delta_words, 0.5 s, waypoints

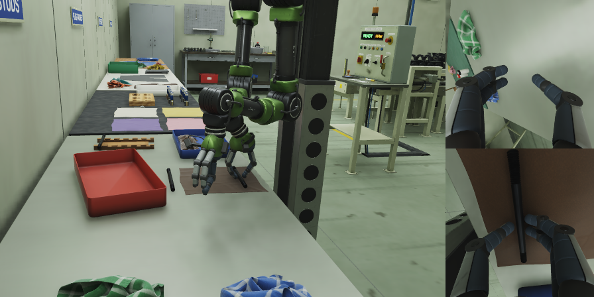R 78 478 1301, -4 100 -1, -98 -4 -19, 17, tips 0 -18 145, 12 17 146, -12 17 146. L -38 397 976, -20 77 -61, 24 64 73, 40, tips 0 29 145, 12 -28 146, -12 -28 146. Base. Camera 1316, 1 29 96, 100 -4 0

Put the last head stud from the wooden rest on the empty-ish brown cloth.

R left 3 up 25 away 2 tipnear 1 tipleft 8 open 1t500500500i500500500m500500500 L right 0 tipaway 0 open 1t500500500i500500500m500500500 B500500500
